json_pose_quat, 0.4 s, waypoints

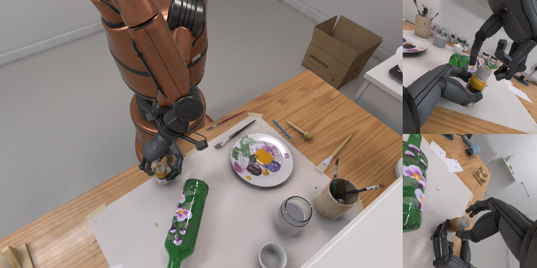R 495 -274 852, 0 0 -100, -5 -100 0, 43, tips 12 12 104, 20 67 105, 5 67 105, -8 34 54. L 492 -271 798, 45 -85 -26, -89 -46 0, 30, tips 13 -18 105, 21 -60 106, 6 -60 106, -8 -36 47. Camera 841 -376 1490, -47 33 -82, 57 82 0
{"right": {"position": [0.495, -0.274, 0.852], "rotation": [0.002, -1.000, 0.027, 0.002], "gripper": 0.043, "thumb": [0.012, 0.012, 0.104], "index": [0.020, 0.067, 0.105], "middle": [0.005, 0.067, 0.105], "ring": [-0.008, 0.034, 0.054]}, "left": {"position": [0.492, -0.271, 0.798], "rotation": [0.314, 0.679, -0.411, 0.520], "gripper": 0.030, "thumb": [0.013, -0.018, 0.105], "index": [0.021, -0.060, 0.106], "middle": [0.006, -0.060, 0.106], "ring": [-0.008, -0.036, 0.047]}}

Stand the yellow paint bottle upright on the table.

{"right": {"position": [0.486, -0.284, 0.888], "rotation": [-0.017, -0.999, -0.002, -0.034], "gripper": 0.045, "thumb": [0.012, 0.010, 0.104], "index": [0.020, 0.068, 0.105], "middle": [0.005, 0.068, 0.105], "ring": [-0.008, 0.034, 0.055]}, "left": {"position": [0.492, -0.271, 0.797], "rotation": [0.311, 0.679, -0.415, 0.520], "gripper": 0.062, "thumb": [0.013, -0.001, 0.104], "index": [0.020, -0.077, 0.105], "middle": [0.006, -0.077, 0.105], "ring": [-0.008, -0.035, 0.051]}}
